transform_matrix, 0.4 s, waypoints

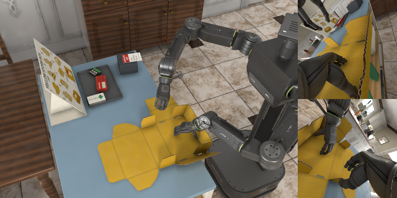R 598 -122 953, 25 -2 -97, 36 93 7, 33, tips 13 14 104, 18 60 105, 3 60 105, -10 60 103, -23 62 92. L 521 9 835, -1 3 -100, -70 71 3, 81, tips 13 11 103, 18 -89 104, 4 -90 105, -10 -90 102, -24 -88 86. Base. Camera 1000 731 2046, -24 -62 -74, -93 37 -1
right matrix: -0.897 0.363 0.250 0.598 0.370 0.929 -0.020 -0.122 -0.240 0.075 -0.968 0.953; gripper: 0.033; thumb: 0.013 0.014 0.104; index: 0.018 0.060 0.105; middle: 0.003 0.060 0.105; ring: -0.010 0.060 0.103; little: -0.023 0.062 0.092
left matrix: -0.712 -0.702 -0.012 0.521 -0.702 0.712 0.028 0.009 -0.011 0.028 -1.000 0.835; gripper: 0.081; thumb: 0.013 0.011 0.103; index: 0.018 -0.089 0.104; middle: 0.004 -0.090 0.105; ring: -0.010 -0.090 0.102; little: -0.024 -0.088 0.086
base: 0.000 0.000 0.000

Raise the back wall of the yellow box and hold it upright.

right matrix: -0.904 0.102 0.414 0.659 0.107 0.994 -0.012 -0.125 -0.413 0.034 -0.910 0.929; gripper: 0.020; thumb: 0.013 0.023 0.103; index: 0.018 0.057 0.105; middle: 0.003 0.059 0.105
left matrix: -0.715 -0.697 -0.048 0.520 -0.699 0.713 0.054 0.010 -0.004 0.072 -0.997 0.825; middle: 0.005 -0.093 0.106; little: -0.023 -0.088 0.086
